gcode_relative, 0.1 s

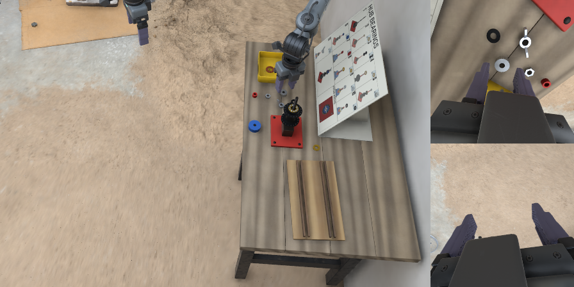R 579 -93 1096, 0 0 -100, 36 93 0, 94. L 240 289 869, 0 0 -100, 91 -41 0, 42. Base. Camera 1227 814 2153, -41 -35 -84, -70 72 5

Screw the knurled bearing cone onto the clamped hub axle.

T2 G91 G1 X0.2 Y-0.3 Z-2.2 A-0.3 B0.0 C0.0 S41.8
